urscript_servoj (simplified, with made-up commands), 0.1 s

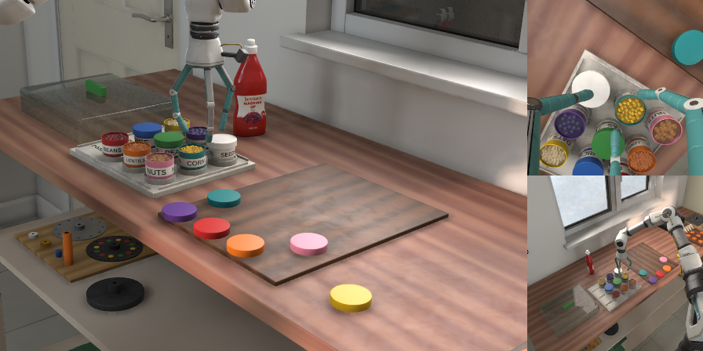R joints -26 123 -11 90 -54 54 35, 446 -535 1029, 0 0 -100, -74 67 0, 76, tips 0 -44 199, 38 22 199, -38 22 199. Torso joints 459. Base. Camera -1226 -798 1603, 93 8 -37, 9 -100 2
servoj([-0.4596, 2.1422, -0.1932, 1.5690, -0.9411, 0.9462, 0.6078])
rq_move(144)
set_thumb([0.000, -0.044, 0.199])
set_index([0.038, 0.022, 0.199])
set_middle([-0.038, 0.022, 0.199])
set_torso([0.459])
set_base([0.000, 0.000, 0.0000])

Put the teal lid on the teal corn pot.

servoj([-0.2878, 2.1010, -0.3530, 1.6417, -0.9976, 0.9390, 0.5968])
rq_move(127)
set_thumb([0.000, -0.050, 0.199])
set_index([0.044, 0.025, 0.199])
set_middle([-0.044, 0.025, 0.199])
set_base([0.000, 0.000, 0.0004])
